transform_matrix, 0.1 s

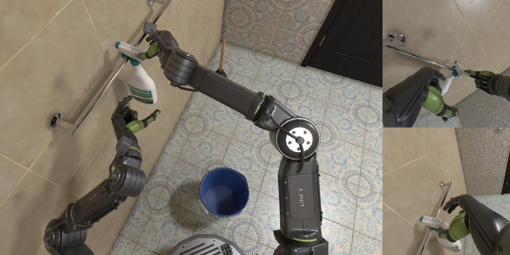R 709 -68 1136, 59 58 -57, 70 -72 -1, 47, tips 16 17 124, 24 80 125, 6 79 125, -10 40 65, -21 39 59. L 556 -2 1085, 60 -77 -21, -79 -62 0, 54, tips 14 0 125, 15 -95 125, 6 -44 74, -10 -40 66, -21 -39 59. Camera 149 1 1668, 44 -16 -88, -37 -93 -2
right matrix: 0.414 0.698 0.585 0.709 0.391 -0.716 0.578 -0.068 0.822 -0.011 -0.569 1.136; gripper: 0.047; thumb: 0.016 0.017 0.124; index: 0.024 0.080 0.125; middle: 0.006 0.079 0.125; ring: -0.010 0.040 0.065; little: -0.021 0.039 0.059
left matrix: 0.124 -0.787 0.604 0.556 -0.165 -0.617 -0.770 -0.002 0.979 -0.005 -0.206 1.085; gripper: 0.054; thumb: 0.014 0.000 0.125; index: 0.015 -0.095 0.125; middle: 0.006 -0.044 0.074; ring: -0.010 -0.040 0.066; little: -0.021 -0.039 0.059

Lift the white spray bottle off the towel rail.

right matrix: 0.412 0.697 0.587 0.724 0.390 -0.717 0.577 -0.054 0.824 -0.009 -0.567 1.122; gripper: 0.038; thumb: 0.015 0.019 0.124; index: 0.024 0.077 0.125; middle: 0.006 0.077 0.125
left matrix: 0.123 -0.788 0.604 0.556 -0.165 -0.616 -0.770 -0.002 0.979 -0.005 -0.206 1.085; thumb: 0.015 0.000 0.125; index: 0.014 -0.094 0.126
